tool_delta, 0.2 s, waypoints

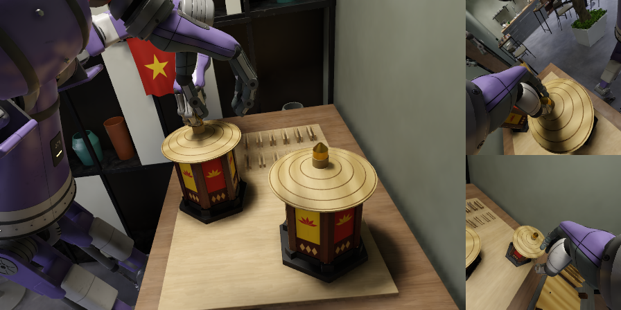R -47 189 428, 0 100 0, 98 0 18, 34, tips 15 22 124, 21 72 125, 4 71 125, -12 72 122. L -131 311 657, 2 100 1, 21 -1 98, 18, tips 17 -30 124, 23 -63 125, 6 -64 125, -10 -42 56. Base. Camera 564, -8 54 84, 99 15 0

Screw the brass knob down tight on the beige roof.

R499500500500500500501t500500500m500500500r500500500 L499498500501501553485t499491498i499504499m500503499r500500500 B500500500
